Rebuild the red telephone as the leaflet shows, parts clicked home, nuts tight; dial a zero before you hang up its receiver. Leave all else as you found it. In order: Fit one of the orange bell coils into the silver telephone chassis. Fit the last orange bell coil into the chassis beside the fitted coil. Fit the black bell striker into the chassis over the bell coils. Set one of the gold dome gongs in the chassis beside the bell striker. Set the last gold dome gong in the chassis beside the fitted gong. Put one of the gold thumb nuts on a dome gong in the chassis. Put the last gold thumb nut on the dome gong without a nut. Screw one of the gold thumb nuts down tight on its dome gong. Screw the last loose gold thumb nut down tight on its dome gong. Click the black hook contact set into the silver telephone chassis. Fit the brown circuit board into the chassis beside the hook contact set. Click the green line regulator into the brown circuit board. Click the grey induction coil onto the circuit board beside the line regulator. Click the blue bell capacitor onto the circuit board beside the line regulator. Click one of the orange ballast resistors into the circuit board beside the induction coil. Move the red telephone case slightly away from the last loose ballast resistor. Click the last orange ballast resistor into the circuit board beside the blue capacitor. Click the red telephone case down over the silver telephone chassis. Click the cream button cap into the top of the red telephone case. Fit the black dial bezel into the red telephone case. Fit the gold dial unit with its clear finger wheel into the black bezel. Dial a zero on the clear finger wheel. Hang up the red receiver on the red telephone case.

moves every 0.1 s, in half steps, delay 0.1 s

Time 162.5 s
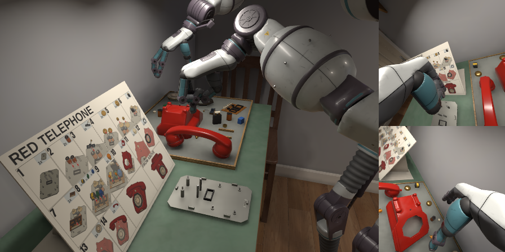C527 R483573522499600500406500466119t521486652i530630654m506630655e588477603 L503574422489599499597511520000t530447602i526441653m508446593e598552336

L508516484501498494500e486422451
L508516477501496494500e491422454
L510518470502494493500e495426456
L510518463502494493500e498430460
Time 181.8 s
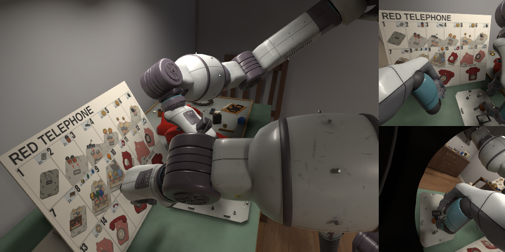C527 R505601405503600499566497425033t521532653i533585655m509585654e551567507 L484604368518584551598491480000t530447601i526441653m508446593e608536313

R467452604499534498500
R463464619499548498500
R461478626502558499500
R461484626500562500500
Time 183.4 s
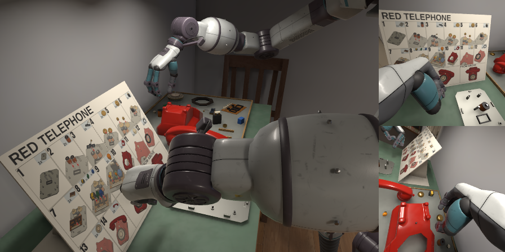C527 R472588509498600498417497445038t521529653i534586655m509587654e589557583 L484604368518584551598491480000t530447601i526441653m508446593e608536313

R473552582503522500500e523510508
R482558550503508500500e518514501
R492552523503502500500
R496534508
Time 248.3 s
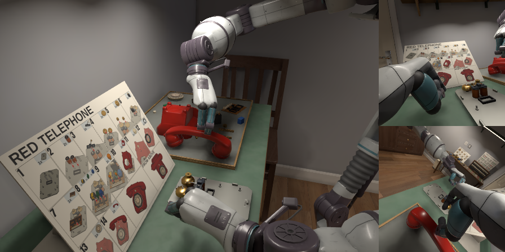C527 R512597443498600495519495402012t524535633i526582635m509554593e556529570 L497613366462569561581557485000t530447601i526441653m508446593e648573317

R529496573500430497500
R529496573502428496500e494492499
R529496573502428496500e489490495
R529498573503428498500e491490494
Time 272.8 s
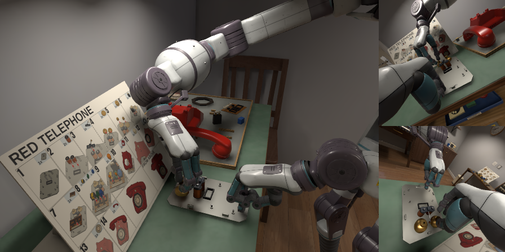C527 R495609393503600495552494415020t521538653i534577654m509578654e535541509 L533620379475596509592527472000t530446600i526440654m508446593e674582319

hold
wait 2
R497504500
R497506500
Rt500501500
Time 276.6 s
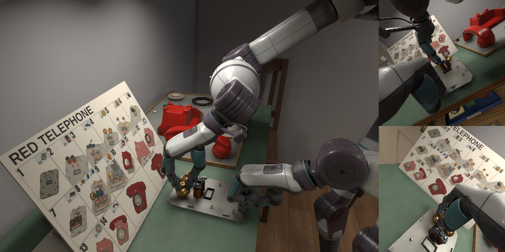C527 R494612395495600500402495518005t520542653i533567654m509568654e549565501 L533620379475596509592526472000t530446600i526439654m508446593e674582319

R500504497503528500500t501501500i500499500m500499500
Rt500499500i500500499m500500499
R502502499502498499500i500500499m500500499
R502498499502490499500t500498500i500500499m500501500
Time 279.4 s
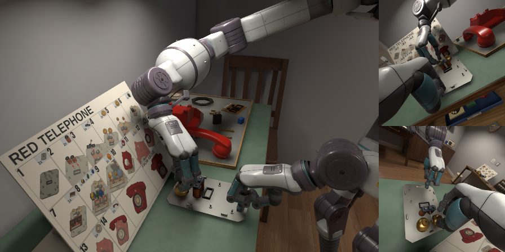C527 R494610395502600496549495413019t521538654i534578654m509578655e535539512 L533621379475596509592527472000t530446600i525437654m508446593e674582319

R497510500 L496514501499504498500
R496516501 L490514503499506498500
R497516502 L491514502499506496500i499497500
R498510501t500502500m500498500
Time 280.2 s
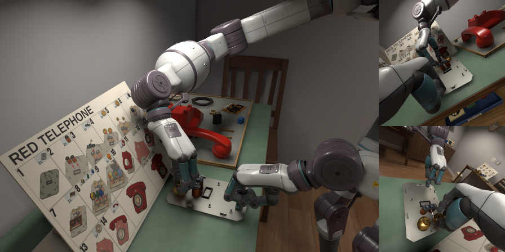C527 R494612396502600496548496412015t521538654i534574654m509574655e535540511 L532620379475596510591526469000t530446600i526439654m508446593e672581318

Ri500496500m500495500
R499502498500506500500i500496500m500495500 Li499494501
R499502498500524500500t501502499i500495500m500500499
R502504499500544500500i500495500 Li499494501
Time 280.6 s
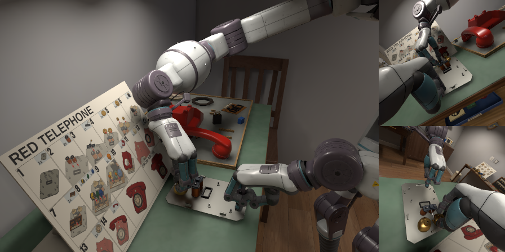C527 R494612396502600496543496410011t520537654i534570654m509568655e536540514 L532620379475596510591526469000t530446600i526439654m508446593e672581318

R500504500500552500500i500495500 Li499493501
R500502500500554500500t502508499i499500500m500497500
R502502499500554500500t502511498i499500499m500495499e503484545
R502502499498554501500t502510498
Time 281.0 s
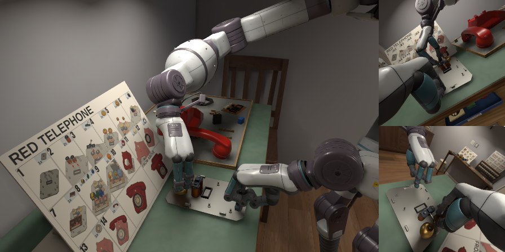C527 R494612396500600497506497400010t520538654i533566655m509570655e537539524 L532620379475596510591526469000t530446600i525438654m508446593e672581318

R503504498498554501500
R503504498500554500500t504509498
R503506498500554500500
R502506496500556500500 Li498491502
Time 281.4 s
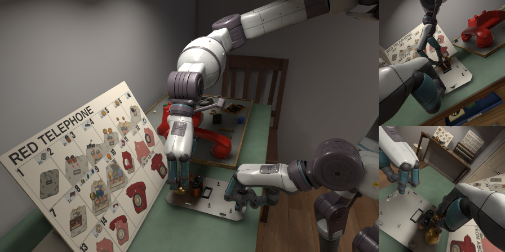C527 R494612396498600497467496406008t518539654i533566654m509570655e538539529 L532620379475596510591526469000t530446600i525438654m508446593e672581318

R502506496500562500500
R504506495501570502500 L499514498
R502506496501578502500t505510498i500499500m499493498e520554470
R502508496501590502500
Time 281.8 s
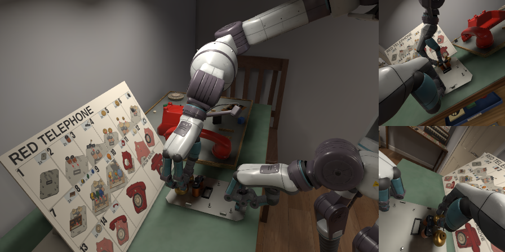C527 R494612395497600497427496432007t520541653i533566654m509571655e542549526 L532620379475596510591526469000t530446600i525437654m508446593e672581318

R501506494502602503500m499491496e518560420
R501508494504608502500
R501508494504604502500t501509497i500499499e516548384
R504506495504586502500e514534398
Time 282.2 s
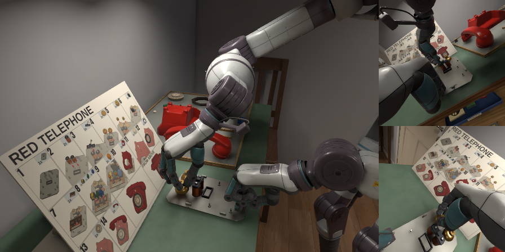C527 R494612395495600499400495499006t521542653i533565654m509572656e546560507 L532620379475596509591526469000t530446600i525437654m508446593e672580318

R504506495504560502500t501511497m500491496
R503506498503530500500t501506499i500503501m500494497 Li498493501
R503506498t500499500i501510502m500500498
R502504499502500499500t500494501i501513502m500503499
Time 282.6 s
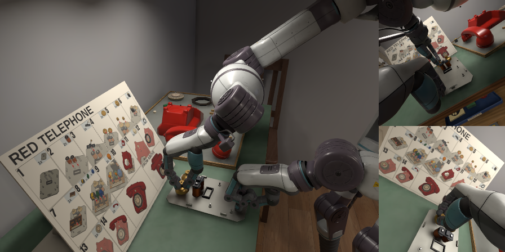C527 R494612395494600502406494535005t522545653i533566653m509574656e548563498 L532620379475596510591526469000t530446600i525437654m508446593e672580318

R500500497502492499500t499493501m500503499
R499492498502476499500m500502498
R497488500502458499500
R500492503499434498500m499500499e482468577
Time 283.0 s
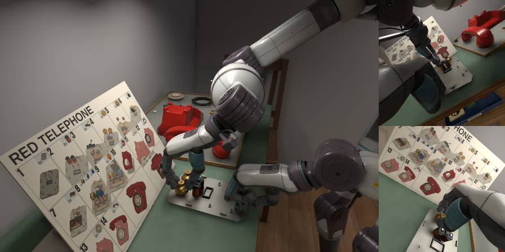C527 R494611395495600503403494523018t522539653i534577655m509578654e546561503 L532620379475596510591527469000t530446600i525437655m508446593e672581318

R500498503499416498500t500499500e482458597 Li499494501
R499502506498408497500m500500501
R498502504498408497500e489452590 Li499495501
R497500502496410498500 Li499496501
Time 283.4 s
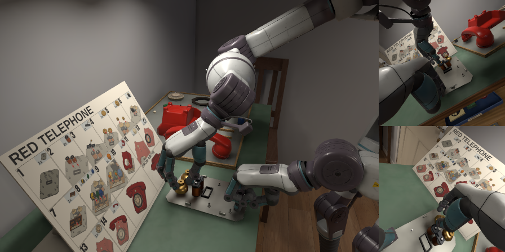C527 R494610395495600500407495462019t522538653i534578655m509579654e543552521 L532620379475596510591527469000t530446600i525436655m508446593e672581318

R497500502498412497500
R497502502498422497500e480444537 Li499497500
R494500502495432496500e475438521 Li500499500
R494500502496438495500e475440506
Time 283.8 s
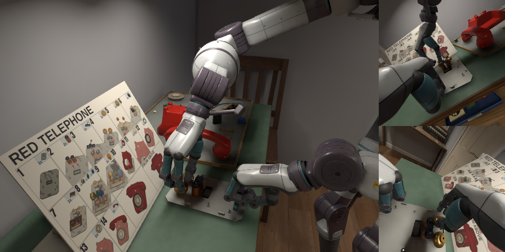C527 R495610395496600498446496416020t521538653i534578655m509578655e539540529 L532621379475596510591527469000t530446600i525435655m508446593e672581318

R492498503498446497500
R496502501499452498500t499501500
R497502500499454498500 Li500499500
R496502501499452498500
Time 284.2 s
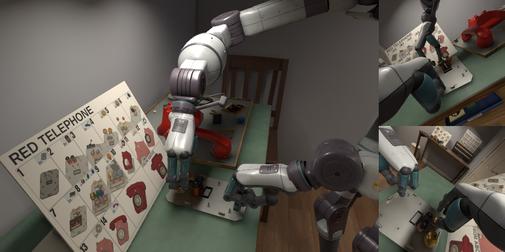C527 R494610395498600496483496402020t522537654i534578655m509578655e536534527 L532621379475596510591527469000t530446600i525436655m508446593e672581318

R493502500500446497500t499501499
R494502499500438497500t499501499 Li499499500
R498500497500436497500e503536440 Li499499500
R499502498500444497500
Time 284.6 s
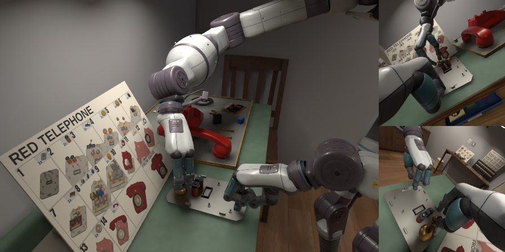C527 R494610396500600496524496403019t522538653i534578655m509578655e535538518 L532620379475596509591527469000t530446600i525437655m508446593e672581318

R499502498500456497500
R497500500500476500500
hold
hold
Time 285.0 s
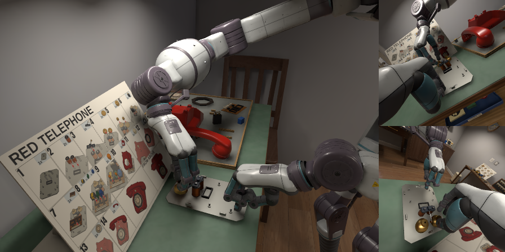C527 R494610396502600496548495413019t521538653i534578655m509578655e535540512 L532620379475596510591527469000t530446600i525437654m508446593e672581318

R499502498
R499504498
R496512505502502499500 L502514499
R496516508
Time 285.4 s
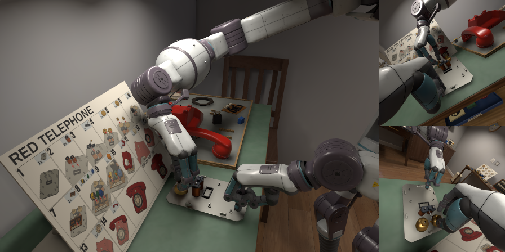C527 R494610396502600496548496412019t521538653i534578655m509578655e535540512 L532620379475596510591527469000t530446600i525438654m508446593e672581318

R496516505t500500501
R497508500500502500500t500501501i500496500m500497500
R499504498t500504500i500494500m500495500
R499502498500502500500t500506500i500494500m500495500
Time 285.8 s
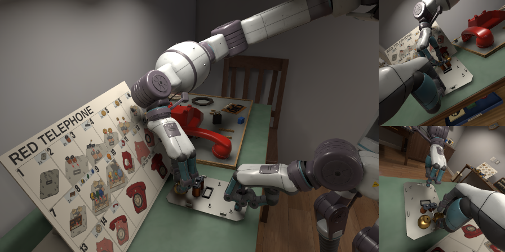C527 R493613397502600497547496412017t521539654i534576655m509577655e536541512 L532620379475596510591527469000t530446600i525438654m508446593e672581318

R500502500500504500500t500506500i500493500m500495500
Rt500501500i500494500m500494500
R498502501500502500500t500500499i499499499
R497504500500510500500i499500499m500494500
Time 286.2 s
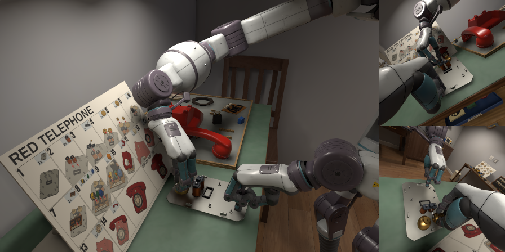C527 R494612397502600496545496411010t521540654i535570656m509571655e536541513 L532620379475596510591527469000t530446600i525438654m508446593e672581318

R497504500500530500500t500505499i499496499m500499499
R500504500500546500500t501510498i499493499m500498499
R500504500500552500500t501515497i499491498m499497498
R500504500500554500500t502516496i498491497m499495498
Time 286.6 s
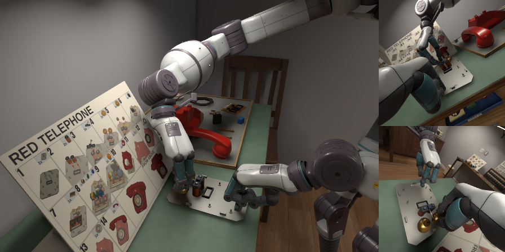C527 R493613397501600496522496403008t520541654i534569655m509569655e537541521 L532620379475596510591527469000t530446600i525438654m508446593e672581318

R502504499500554500500
R502504499500554500500t504514496
R502504499500554500500m500495497 Li499497500
R500506497498552501500
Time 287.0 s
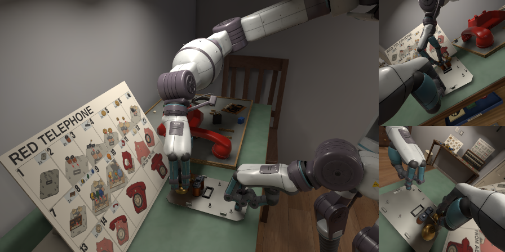C527 R493612397500600497482497402006t518542653i534568655m509569655e539540528 L532620379475596510591527469000t530446600i525438654m508446593e672581318

R500506497498552501500
R502504496501556502500
R502504496503564500500t506513496m500498499
R502504496501572502500e519546479 Li499496501
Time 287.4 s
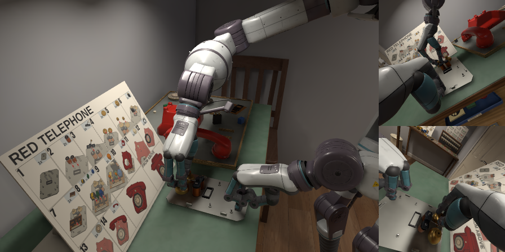C527 R493612397498600497445496417004t518543653i534568655m509567653e542546529 L532620379475596510591527469000t530446600i525438654m508446593e672581318

R500504497501580502500
R501504494501592502500
R500506493502604503500e518560410
R500506493504608502500t507513497i498492497
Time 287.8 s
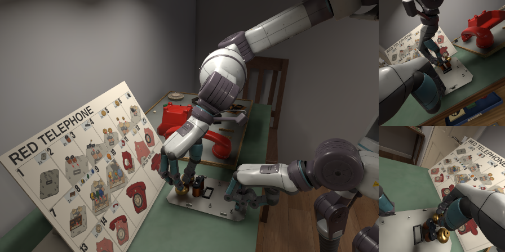C527 R494612397496600498406496466004t518543653i534568655m509568653e546558518 L532620379475596509591526469000t530446600i525438654m508446593e672580318

R498504494504600502500
R499504496504580502500e514532401
R500504497504554502500t504508498i499495498m500499500
R499504498503526500500t501502500i500499500m500499500
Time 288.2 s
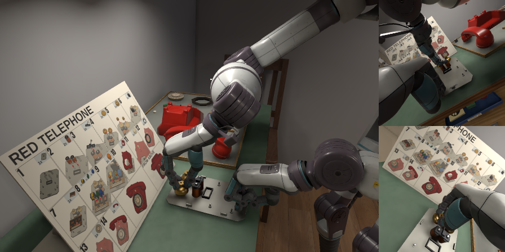C527 R494612396495600501405495530005t519543653i534568655m509568653e549565499 L532620379475596510591527469000t530446600i525438654m508446593e672581318

R499504498503506500500t500499500i500501500m500501500
R499500498503498500500 Li499497500
R499496498502490499500t500499500i500501500m500502500
R499490498502474499500i500501500
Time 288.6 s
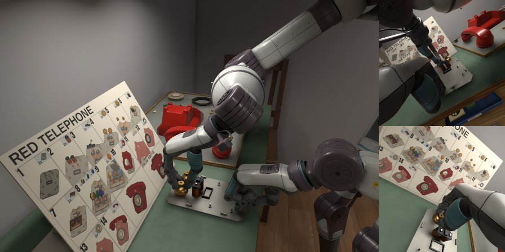C527 R494612396495600503406494535008t518541654i534570655m509569653e549565499 L532620379475596510591527469000t530446600i525438654m508446593e672581318

R499488498500452500500t500496500i499504500m500504500e484476556 Li499496501
R498494501499430498500t502494499i499509499m500508500e483466585
R498500504498414497500t502497500m500507501
R498502504498408497500t502500500i500504500e488456598
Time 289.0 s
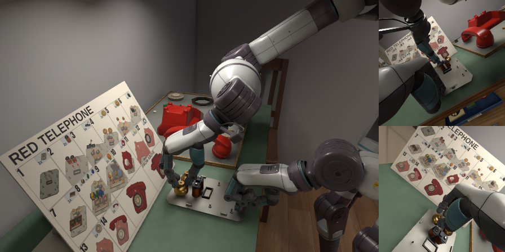C527 R494610396494600502400495495018t519537653i533575655m509575653e546559513 L532620379475596510591527469000t530446600i525438654m508446593e672581318

R500502503498408497500i500501500 Li499497500
R498500501498408497500t501501500
R497502502498412497500t501501500e481442556
R495500504495424496500 Li499496501
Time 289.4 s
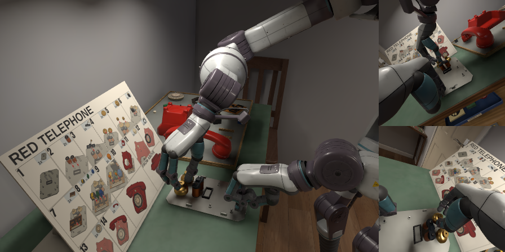C527 R494610396496600500426496433018t521539653i533578655m509577654e542548528 L532620379475596510591527469000t530446600i525438654m508446593e672581318

R495500504495434496500t500499500e475438521
R497502502498440497500t500499500
R492500503498446497500
R496502501498452497500t500498500 Li499497500
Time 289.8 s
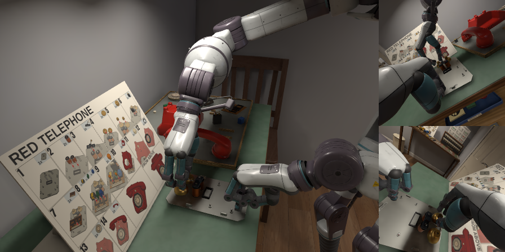C527 R494610396497600497466496406017t522540653i533578655m509577654e538537529 L532620379475596510591527469000t530446600i525438654m508446593e672581318

R496500501498454497500
R497502500500450497500
R496502501500442497500
R496502498500436497500
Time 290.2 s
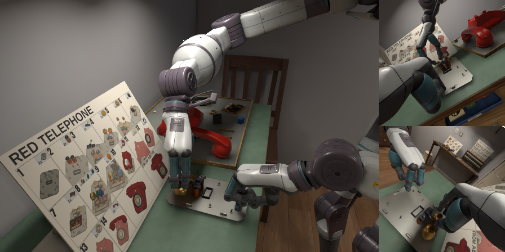C527 R493610397499600496503496400019t522538653i533578655m509577654e536537524 L532620379475596510591527469000t530446600i525438654m508446593e672581318

R498502497499438498500
R499502498499446498500
R500502500500464497500
R497500500502484499500
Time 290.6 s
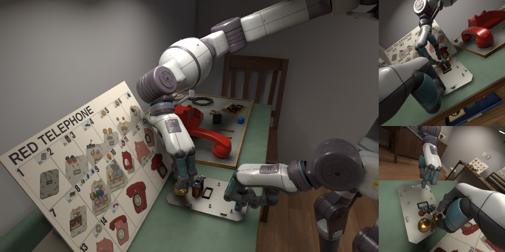C527 R493610397502600495544495410019t522538653i533578655m509577654e535540514 L532620379475596510591527469000t530446600i525438654m508446593e672581318

hold
R498502501
R500504500502500499500
Li499496500
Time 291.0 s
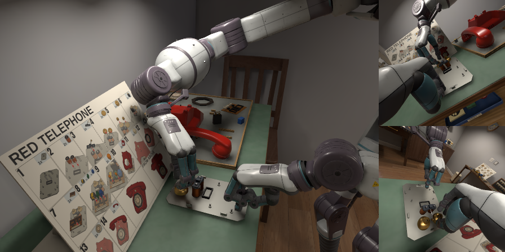C527 R493610397502600496547495412019t522538653i533578655m509577654e535540513 L532620379475596510591527469000t530446600i525438654m508446593e672581318

R499504498
R500508497
R502514493 Li499496501
R501514494
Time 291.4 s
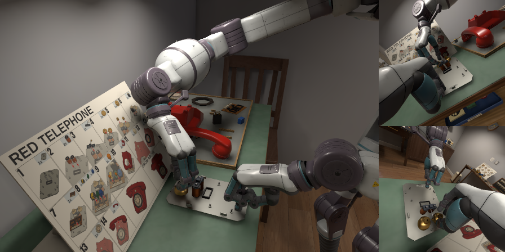C527 R494612396503600496547495412019t522538653i533578655m509577654e535540512 L532620379475596510591527469000t530446600i525438654m508446593e672581318

R500510497t500501500i500498500m500498500 Li499495501
Rt500504500i500495500m500496500 Li499495501
R499502498500502500500m500495500
R497502500t499504500i500495500m500495500 Li499494501
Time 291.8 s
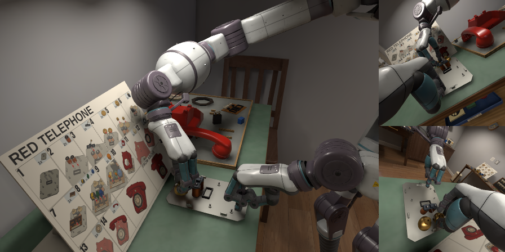C527 R494613396503600496547495412014t522540653i533574655m509574654e536541512 L532620379475596510591527469000t530446600i525438654m508446593e672581318

R499502498500504500500t499499500i500495500m500495500
Ri500495500m500495500
R499504498500508500500i500494500m500500499
R498504501500526500500i500494500
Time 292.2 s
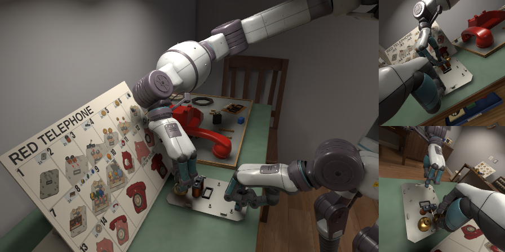C527 R494613396502600496543495410011t521538653i534568655m509570655e536541513 L532620379475596510591527469000t530446600i525438654m508446593e672580318

R498504501500544500500t500506499i500499499m500498499
R498502501500552500500t501508498i499500498m500495499e503490552
R498502501500554500500i499499498
R500504500500554500500
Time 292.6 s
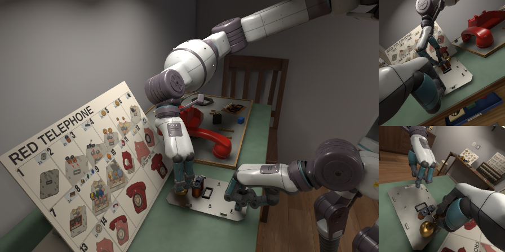C527 R494612396501600496509496400009t520540653i533568654m509571655e537539522 L532620379475596510591527469000t530446600i525437654m508446593e672581318

R500504500500554500500
R500504500500554500500i500498500
R502504499500554500500
R502506499501554502500
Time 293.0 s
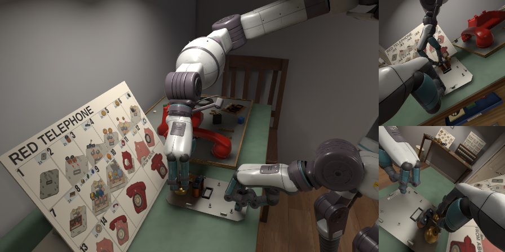C527 R494612396499600496470496405008t520541653i534567654m509571655e538538528 L532620379475596510591527469000t530446600i525438654m508446593e672581318

R500506500501556502500
R500506500501564502500
R500506500503570500500
R500506500503578500500e518552467
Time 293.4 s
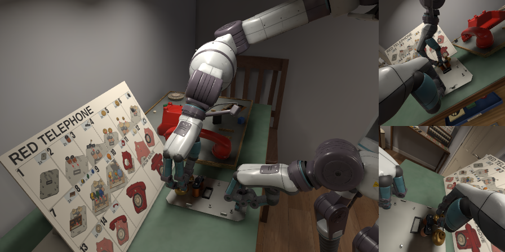C527 R494612396497600497431496428007t520541652i533566654m510572655e542546528 L532620379475596510591527469000t530446600i525437654m508446593e672581318

R499508498503592500500
R499508498504604502500e517558415 Li499495501
R500508497504608502500e516554394
R500508497504604502500e516546387
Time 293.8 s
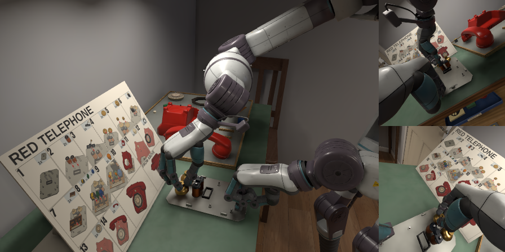C527 R493612395496600499400496492007t520541652i534566654m510572655e545558513 L532620379475596510591526469000t530446600i525438654m508446593e672581318

R502506499506584501500
R502506499506558501500m499495498
Rt501502500i500503500m499498499 Li499496500
Rt501499500i500508500m499503499
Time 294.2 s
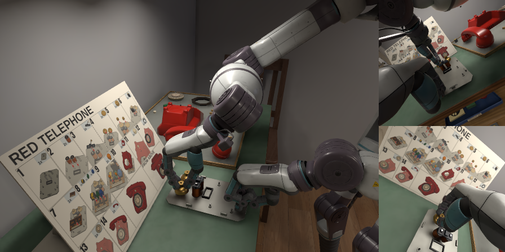C527 R494612396495600502407495535008t520542652i534567654m509573655e548563498 L532620379475596510591527469000t530446600i525438654m508446593e672581318

R502502499502498499500t501496501i501510501m500505500
R500498500502492499500i500509501m500505500
R497492500502476499500i500505500
R498490501502456499500e485476553
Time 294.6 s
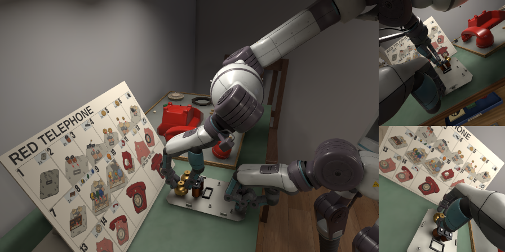C527 R494611395495600503404494527018t521539653i534578655m509578655e547562500 L532620379475596510591527469000t530446600i525438654m508446593e672581318

R500492503499432498500e483466582
R500498503498414497500e485462598 Li499495501
R500502503498408497500
R498502501496408498500e489452587
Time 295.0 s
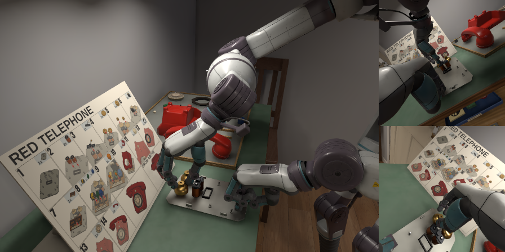C527 R494611396495600501405496470020t521538653i534578654m509578655e544555517 L532620379475596510591527469000t530446600i525438654m508446593e672581318

R496498501496408498500
R497500502498412497500
R498502504496424495500
R496500501495434496500e477440519
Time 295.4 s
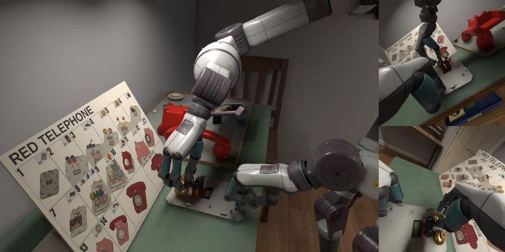C527 R494610396496600499441497420019t521538653i534578654m509578655e540543528 L532620379475596510591527469000t530446600i525438654m508446593e672581318

R496500501496438498500
R494500502498446497500
R496502501498452497500
R494500499498454497500e490486483
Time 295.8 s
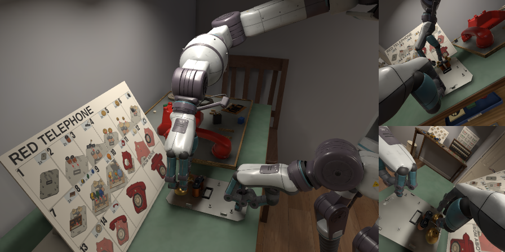C527 R494610396498600496478496403019t522539653i534578654m509578655e536535528 L532620379475596510591527469000t530446600i525438654m508446593e672580318

R496500501499452498500
R496502501500444497500
R497504500500438497500e499528451
R496500495499438498500e505542442
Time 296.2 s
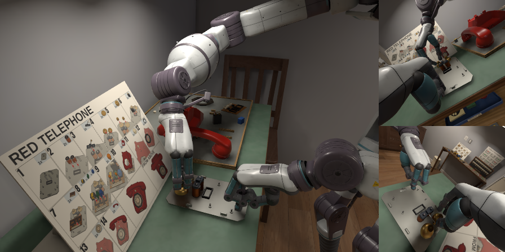C527 R494610396501600496518496402020t522538653i534578654m509578655e535536521 L532620379475596510591527469000t530446600i525438654m508446593e672580318

R498502497499444498500
R499500498502458499500
R497500500502478499500 Li499494501
Li499494501
